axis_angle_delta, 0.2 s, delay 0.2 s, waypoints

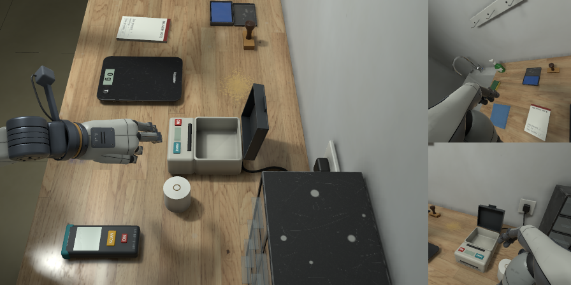R 221 -489 1116, 45 31 -84, 72 -69 13, 83, tips 15 -2 125, 23 95 125, 6 96 125, -10 40 66, -22 39 60. L 523 -54 1311, 0 0 -100, -100 0 0, 96, tips 15 12 123, 21 -106 124, 4 -106 125, -13 -107 122, -28 -104 102. Camera -83 -981 1814, 46 42 -78, 70 -72 3

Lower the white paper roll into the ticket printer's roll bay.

right position: -0.8 -6.4 -6.0; rotation: 0.50 -0.37 -0.78 25.4; gripper: 8.3; thumb: 0.0 0.1 -0.1; middle: 0.0 0.0 0.0; ring: 0.0 0.0 0.0; little: 0.0 0.0 0.0
left position: 0.0 0.0 0.0
